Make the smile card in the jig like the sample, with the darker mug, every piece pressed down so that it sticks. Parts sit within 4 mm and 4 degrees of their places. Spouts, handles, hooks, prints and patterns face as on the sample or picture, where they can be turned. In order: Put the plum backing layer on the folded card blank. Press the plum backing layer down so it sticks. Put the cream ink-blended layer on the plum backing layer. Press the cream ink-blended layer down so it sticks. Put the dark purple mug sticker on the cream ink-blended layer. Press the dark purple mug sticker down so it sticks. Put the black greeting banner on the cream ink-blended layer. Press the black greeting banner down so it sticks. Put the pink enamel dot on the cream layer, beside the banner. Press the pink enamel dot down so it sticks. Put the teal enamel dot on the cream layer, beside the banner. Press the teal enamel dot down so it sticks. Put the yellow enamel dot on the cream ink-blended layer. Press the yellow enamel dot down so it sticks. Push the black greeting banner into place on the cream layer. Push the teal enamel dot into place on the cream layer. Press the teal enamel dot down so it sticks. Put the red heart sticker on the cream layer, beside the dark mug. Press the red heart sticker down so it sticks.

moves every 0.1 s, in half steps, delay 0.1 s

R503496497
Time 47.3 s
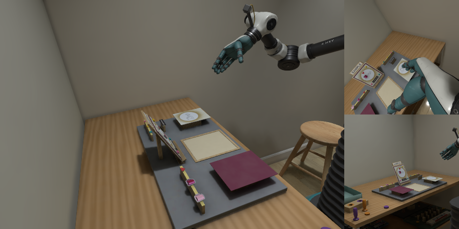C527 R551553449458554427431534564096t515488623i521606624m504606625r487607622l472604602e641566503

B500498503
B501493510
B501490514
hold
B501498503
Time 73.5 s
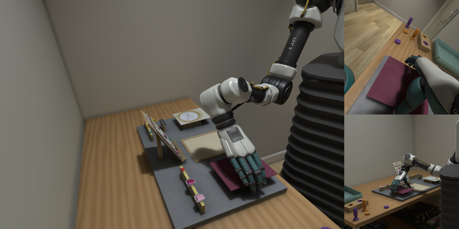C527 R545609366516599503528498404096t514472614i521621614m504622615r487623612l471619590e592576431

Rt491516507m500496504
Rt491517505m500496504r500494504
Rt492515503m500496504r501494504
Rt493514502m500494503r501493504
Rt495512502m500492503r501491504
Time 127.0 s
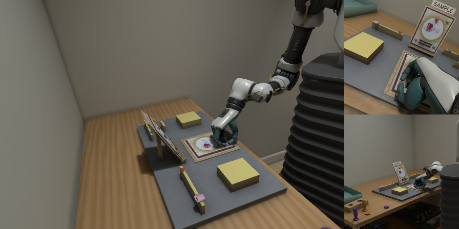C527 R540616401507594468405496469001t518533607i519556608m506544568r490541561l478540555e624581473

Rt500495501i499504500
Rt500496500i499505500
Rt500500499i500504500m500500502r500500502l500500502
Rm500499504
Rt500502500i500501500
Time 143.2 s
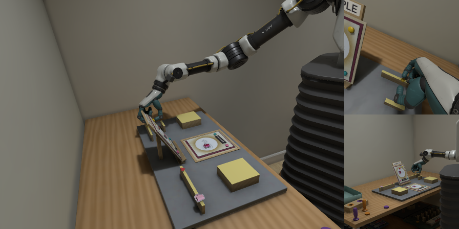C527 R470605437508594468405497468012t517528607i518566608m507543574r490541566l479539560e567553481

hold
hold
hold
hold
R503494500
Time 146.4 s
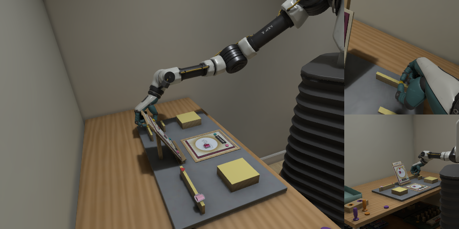C527 R465610436507595468405497469001t517534606i519556608m507543571r490541563l478539557e564554472

hold
hold
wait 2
R505496496
hold
hold
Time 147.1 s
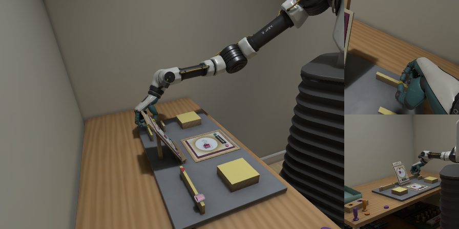C527 R465610436507594468405497469001t517534606i519556609m507543569r490541561l479540556e564554472

hold
R507478499
R518460493
R547460478
R577476460
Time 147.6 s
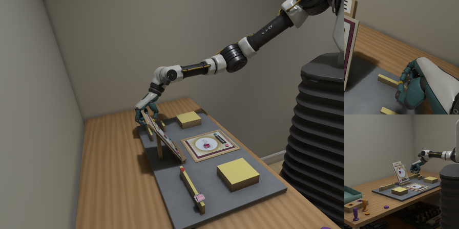C527 R467605435507595468405496469001t517534606i519556609m507543569r490541561l479540556e565554475

R602492447
R608498441
R611502442
R608504441
R601508445
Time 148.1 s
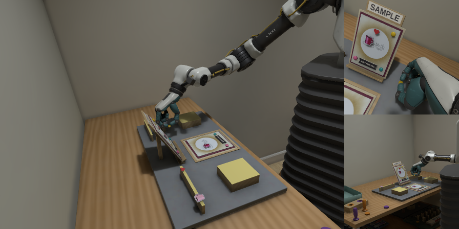C527 R491604422506595468405496469001t517534606i519556609m507543569r490541561l479540556e578558488

R589512450
R568526463
R547540475
R525546486
R510540494
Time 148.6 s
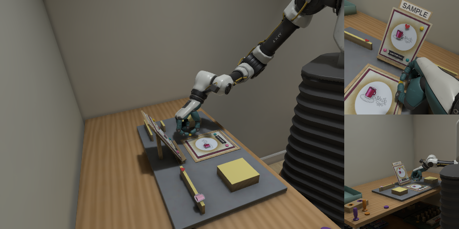C527 R508611413507595468405496469001t517534606i519556609m507543569r490541561l479540556e591567487

R500522497
R499508498
hold
hold
hold
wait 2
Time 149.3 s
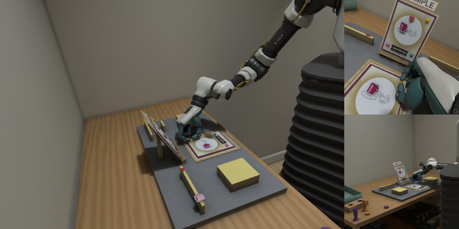C527 R509615413507595468405496469001t517534606i519556609m507543569r490541561l479540556e594570484

R500498500
hold
hold
hold
R500498497
R499500496
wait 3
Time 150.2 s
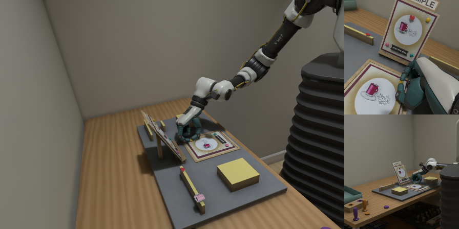C527 R508616413507595468405497469001t517534606i519556609m507543569r490541561l479540556e594571483

Rt500501499i500497498
Rt500501500i500499500
Rt500499500i500501500
Rt500496500i500504500
Rt500495500i500505500
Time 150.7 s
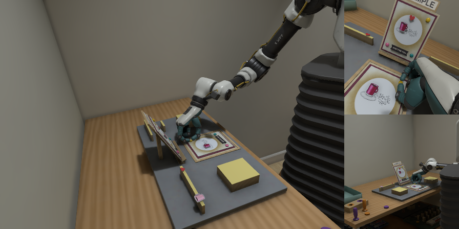C527 R508616413507595468405496469001t517533607i519556609m507543569r490541561l479540556e594571483

Rt500499500i499506500m500500502r500500502l500500502
Ri499503499m500500504l500499502
Rm500500504r500499503l500499503
Rm500500503r500500502l500500502
R502490499r500500502l500500502
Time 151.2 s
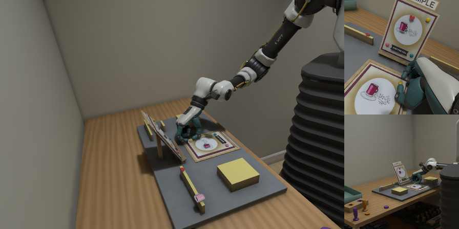C527 R508616413507595468405496469006t517531607i518562608m507543572r490540564l479539558e594571483

R502484499m500500501
R507484499503498492500r500500501
R513490502505494485500
R511492501504494486500
hold
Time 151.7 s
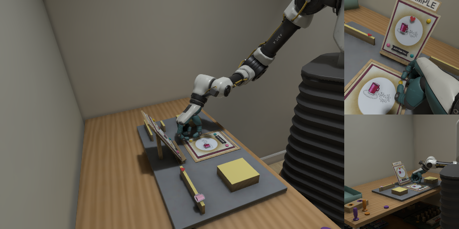C527 R510614413513595470406503467006t517531607i518562608m507543573r490540566l478539560e592569484

hold
hold
R511496501
R518498503
R515506503
R507512499
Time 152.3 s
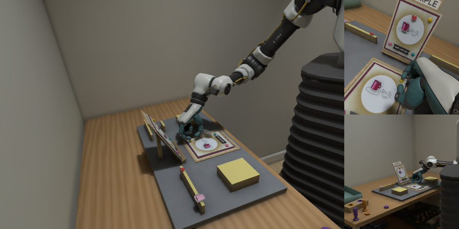C527 R512614413515594471406505466006t517531607i518562608m507543573r490540566l478539560e592568486

R503516500
R502512499
R503510500
hold
hold
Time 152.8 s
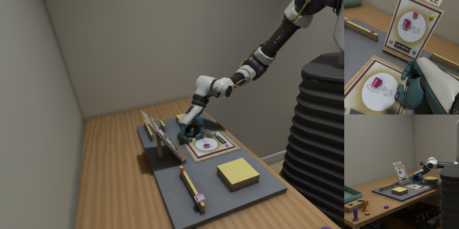C527 R512616413514594470406504466006t517531607i518561606m507543573r490540566l478539560e593569485

R510492499t500498500i499505503
R520480499503502500500
R544478496504502507500i499505502
R567482492506502513500i500501500
R583488492506502516500i500499499
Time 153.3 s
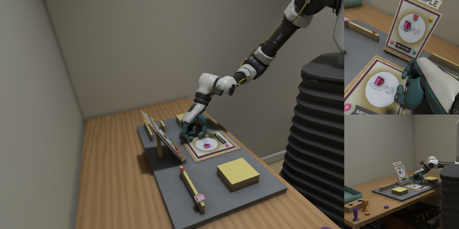C527 R516613413513595471406503467010t517530606i517566609m507543574r490540566l478539560e595569488

R583488492506502516500i500498499
R573494493506502513500
R560500493503502510500
R540510494502502509500
R523516496502502509500
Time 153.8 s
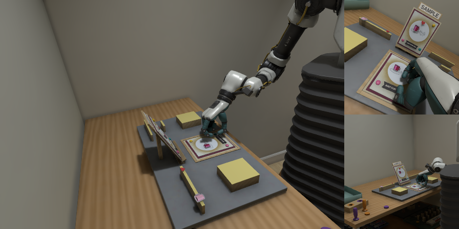C527 R533612412500597476405492469010t517529607i517565608m507543574r490540566l478539560e615575486

R509514498
hold
hold
hold
R502502499
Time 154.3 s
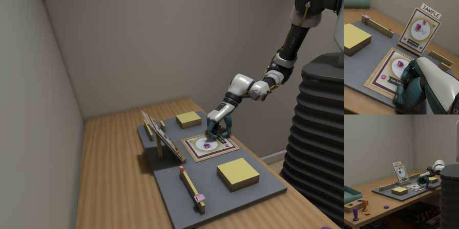C527 R536614412496597476405489469010t517529607i517565608m507543574r490540566l478539560e622577484

R502506499
R502510499
R500508497
hold
R500502497
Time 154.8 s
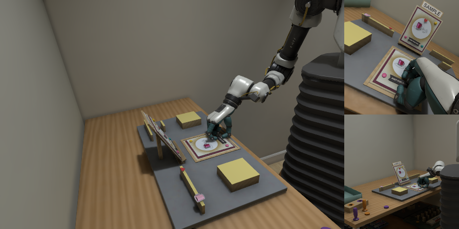C527 R536616412497597476405489469009t517530606i517565608m507543574r490540566l478539560e622577483

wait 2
R500502497503498495500
R500504497505498490500
R499502496505498490500
R500502497
Rt500499502
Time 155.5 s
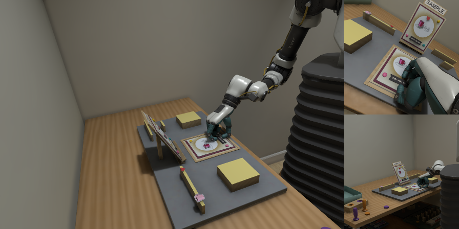C527 R536617412501598479405494468009t517530606i517565608m507543574r490540566l478539560e620577483

hold
hold
R502502499t500504501i501495500
R504502499t500504500
Ri501495500
R504502499i500499500
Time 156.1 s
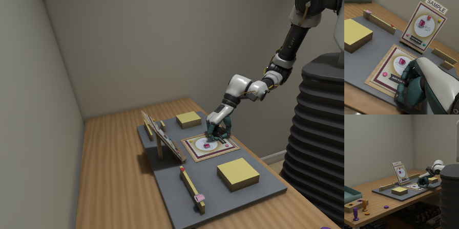C527 R537616412502598479405495468004t518533606i518561608m507543574r490540566l478539560e620577483

Rt500502500
Rt500499499i500497498r500500499l501500499
Rm500500498r500500497l501500498
Rm500500497l501500497
Rm500500497r500500497
Rm500500497r500501498l500500498
Ri500498500r500501498l500501498
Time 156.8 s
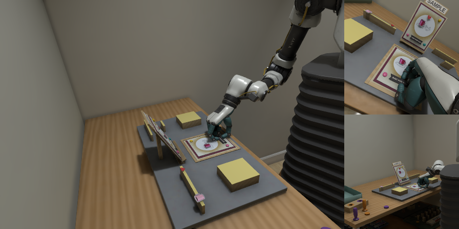C527 R537617412502598479405495468004t518533605i518560607m507543571r490540562l479539557e620577483

R504500499498500501500i500499500m500500499r500500499l500500499
R504502499498500504500i500499500m500500502r500499501l500500501
R504502499498500504500t500498500i500502500m500500502
R504502499
hold
R502502499
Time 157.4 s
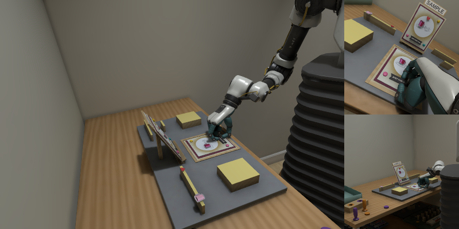C527 R537617412500598478406492468005t518533604i518563608m507543571r490540562l479540557e622577483

R502502499i500499500
Rt500498502
hold
Rt500497502
R502502499498502504500t500497502
R502502499498502507500
R506504500498502507500t500497502i500499499
R507504502t500496503
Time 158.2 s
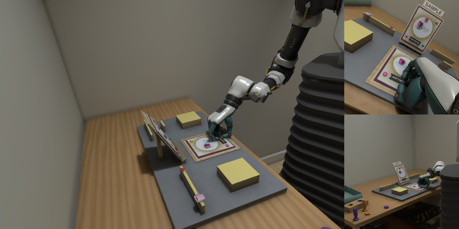C527 R537617413497597477406489469006t518532604i518562608m507543571r490540562l479540557e623577483

hold
Rt499495503
hold
Rt499494503i500499500
Rt499494504
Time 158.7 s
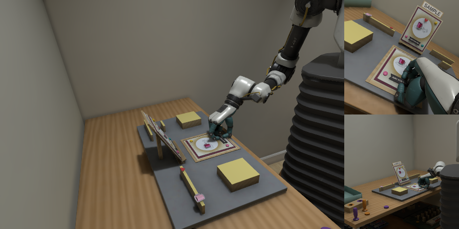C527 R538617413496597477406488469005t518533604i518562607m507543571r490540562l479540557e624577484

R502502499502500496500
R500498497505500488500t499494503
R497496500506500482500t499493503
R494496505506500482500
R492496512505500488500
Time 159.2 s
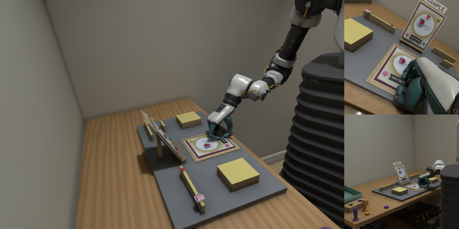C527 R537616413505598479405498469010t517527607i518562607m507543571r490540562l479540557e619576484

R493496519t500499500
R496496517t500501499
Rt500504499i500501501m500500501r500500501l501500501
Rt500504499m500500502r500500502l500500502
Ri500501500r500500502
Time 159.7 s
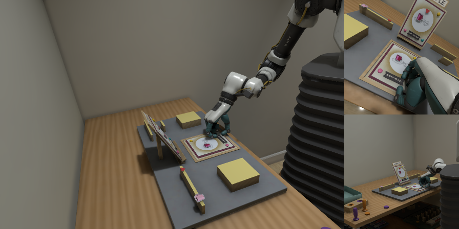C527 R537616417508598481405501469009t517528607i518562608m507543571r490540563l479539557e615574489

Rm499500502r500500502l500500502
Ri500501500r500500502
hold
R499498498
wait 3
R502500499
R504500499
R506500500
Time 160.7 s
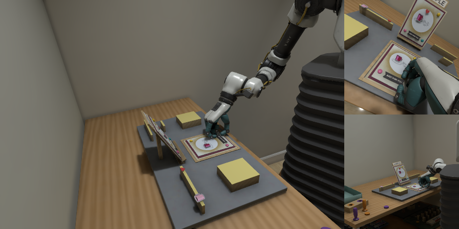C527 R536616417508598481405501469008t517530606i518563608m506543574r490540566l479539560e615574489

R504498499
hold
hold
R500496497
R497492497
R499486496
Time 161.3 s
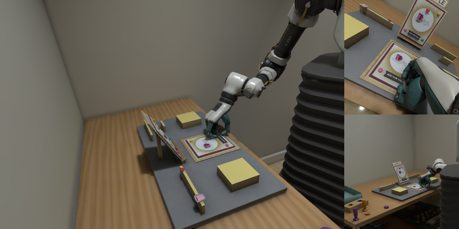C527 R537616417508598481405501469008t517530606i518563608m506543574r490540566l479539560e615574489

R502484493499500498500
R509486489496500495500
R514492488495500491500
R512496490
hold
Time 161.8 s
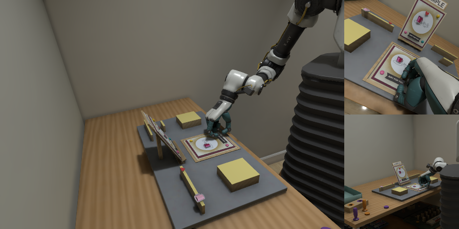C527 R538614415510597479405503469008t517530606i518563608m506543574r490540566l479539560e614573489

hold
hold
R512498490
R523498483
R521504485
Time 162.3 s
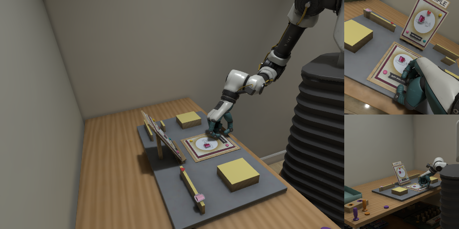C527 R540614414512597478405504469008t517530606i518563608m506543574r490540566l479539560e615574488

R509512492
R502516499
R499512498
R502508499
hold
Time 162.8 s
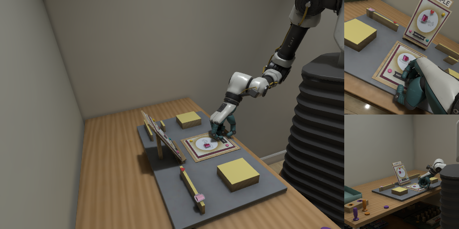C527 R542616413511597478405504468007t517530606i518562606m506543574r490540566l479539560e619576484

Ri499502502
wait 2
R497492505t500501500i499501502
R489480515502500499500t501504499i500498500m500500499r500500499l500500499
R474478528503500503500t501507497i501495498m500500497r500500497l500500497
R465488538504500507500t501508497i501493497l501500497
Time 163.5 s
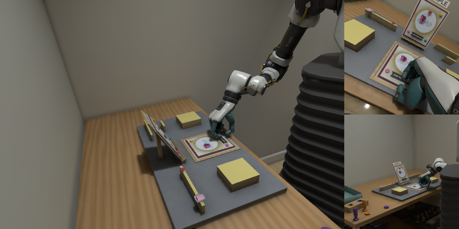C527 R540614415511597479405504469005t518533606i518562607m506543573r490540565l478539559e617575487

R468500536502500509500t500498501i500501501m500501502r500500501l500500501
R475506527m500500502l500500502
R488504510501500504500t499495502m500500502
Rm500500501
hold
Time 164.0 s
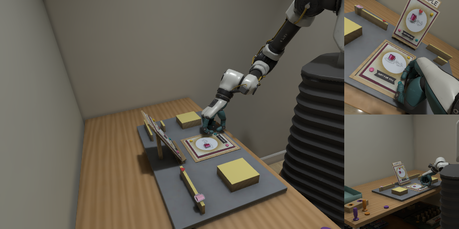C527 R534614421506598480405500468005t518533606i518562607m506543573r490540566l478539559e610567497

hold
hold
R502502499
R503508500
R506510500500500503500
R506510500498500507500
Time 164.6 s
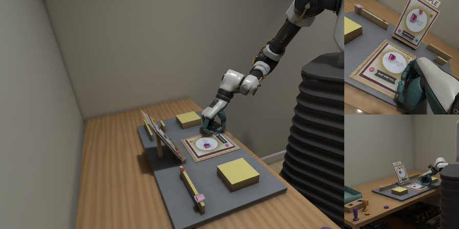C527 R534615421506598480405499469005t517532606i518562607m506543574r490540566l478539559e611568497

R506510500495500512500
R504510499495500515500
Rt500500501
R502506499
hold
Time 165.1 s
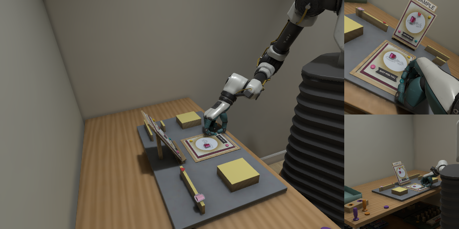C527 R535617422497597477406490469004t517534604i518562608m506543574r490540566l478539559e616569497

hold
R503506500
R506506500t500498503
Rt500497503
Rt500496504i500498500
hold
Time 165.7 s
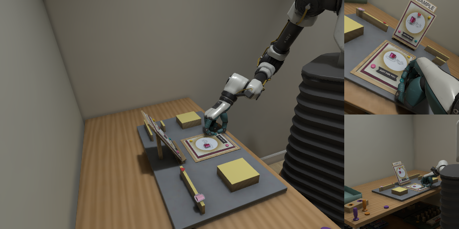C527 R535617422497597477406490468003t518535605i518563608m506543574r490540566l478539559e617568497

Rt500495504
Rt500494504
R503508500
R506508500i500498499
Rt500493504
Ri500497499
Rt500492505
Rt500492504
Rt500491505
Ri500496498
R505506503t500491505
R504504502i500499500
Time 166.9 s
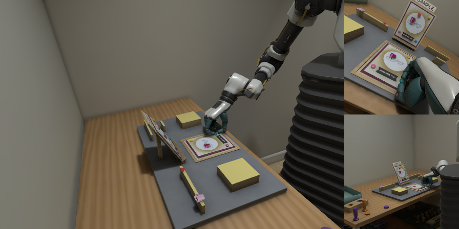C527 R535616422497597477406490468003t518534606i518561608m506543574r490540566l478539559e617568497

Rt499491504i499502501
Rt499492503i500502501
R503506500t499492502
Rt498492502
Rt499495501
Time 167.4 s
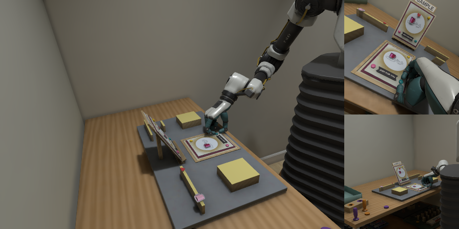C527 R536616422497597477406490468007t518530607i518561608m506543574r490540566l478539559e617568498

R502504499t498497500
R500500497t499499500
R498498494502502496500t499498500
R495498491503502492500t499498500
R495498488504500489500t499496501
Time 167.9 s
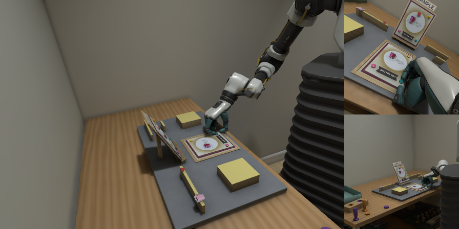C527 R536616422499597478405492469010t517527606i518561608m506543574r490540566l478539559e617568497

Rt499499500
Rt500503500
R502498499t501505500
Rt501505500
Rt501504500
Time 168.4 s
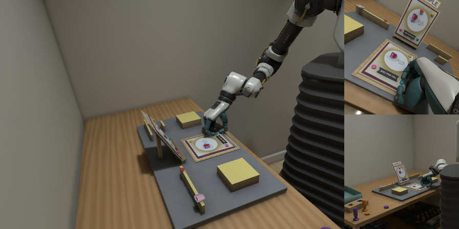C527 R535616421503598479405496469008t517529606i518561608m506543574r490540566l478539559e614569496

R497496497
R495496494
R493496492
R492498491
R492498494
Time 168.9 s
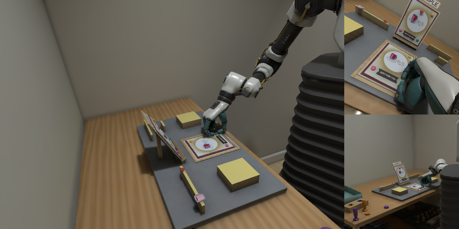C527 R534616420503598479405496469005t517532606i518561608m506543574r490540566l478539559e614570495

R492498497
hold
hold
R500498497
hold
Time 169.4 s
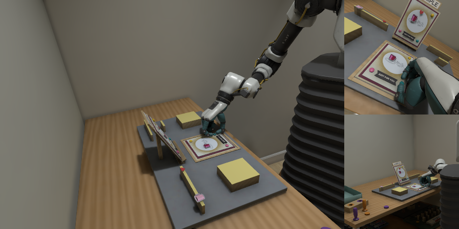C527 R533616420503598479405496469005t517532606i518561608m506543574r490540566l478539559e613570494

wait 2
R504498502
R507496505
R508496506
R507496502
R507498502
